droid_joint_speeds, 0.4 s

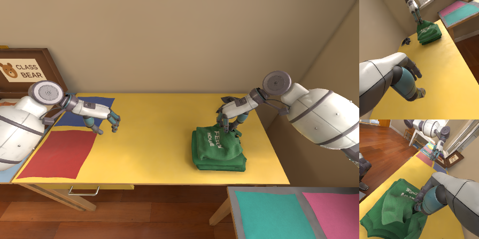R joints 63 53 -40 107 94 -78 -52, 619 -211 905, 1 3 -100, 0 100 3, 0, tips 20 44 154, 31 64 155, 5 65 155. L joints 44 53 -16 107 85 -80 -45, 622 330 888, 0 0 -100, -34 94 0, 36, tips 22 -30 153, 30 -86 155, 6 -86 154. Torso joints 465. Base. Head 0 48. Camera 203 0 1423, 67 0 -74, 0 -100 0

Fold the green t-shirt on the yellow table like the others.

[0.11, -0.07, -0.05, 0.08, -0.09, -0.07, 0.20, 1.00, 0.000, 0.000, 0.000, 0.000, 0.000, 0.000, 0.000, 0.000, 0.000, 0.00, 0.00, 0.00, 0.00, 0.00, 0.00, -0.01, 0.70, 0.000, 0.000, 0.000, 0.000, 0.000, 0.000, 0.000, 0.000, 0.000, 0.000, 0.000, 0.000, 0.000, 0.00, 0.00]
